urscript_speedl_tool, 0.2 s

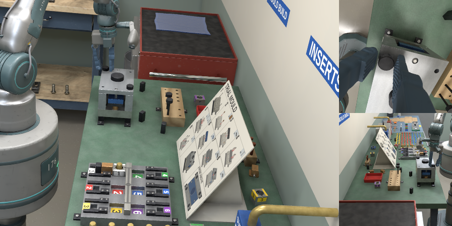R -150 813 1804, 9 100 0, 99 -9 4, 31. Base. Camera 967, 5 48 88, 99 -11 0

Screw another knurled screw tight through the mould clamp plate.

speedl(in_tool([0.002, 0.009, -0.051, 0.00, 0.00, 0.00]), a=5)
rq_move(168)
set_base([0.000, 0.000, 0.00])
